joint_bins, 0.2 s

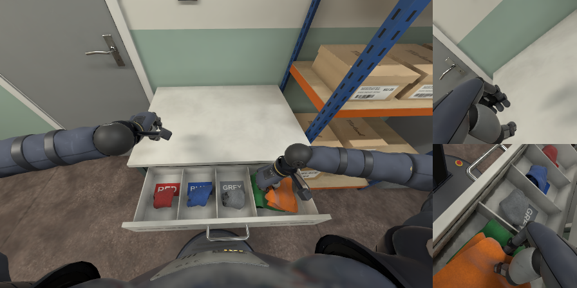R joints 63 69 -93 131 70 -62 -24, 320 -236 742, -1 -37 -93, 5 93 -37, 4, tips 16 30 125, 21 50 125, 8 50 127, -13 47 122, -28 49 109. L joints 85 58 -94 135 28 -76 85, 506 177 916, 31 -1 -95, -95 2 -31, 27, tips 15 -26 124, 21 -67 125, 4 -68 125, -12 -68 122, -28 -69 109. Torso joints 606. Base. Head -5 52. Camera 125 -7 1310, 61 -5 -79, -9 -100 0

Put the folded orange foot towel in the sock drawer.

126 129 128 125 132 133 122 0 128 128 128 128 128 128 128 128 128 128 128 128 128 128 128 128 128 128 128 128 128 128 70 128 128 128 128 128 128 128 128 128 128 128 128 128 128 128 128 128 128 128 128 128
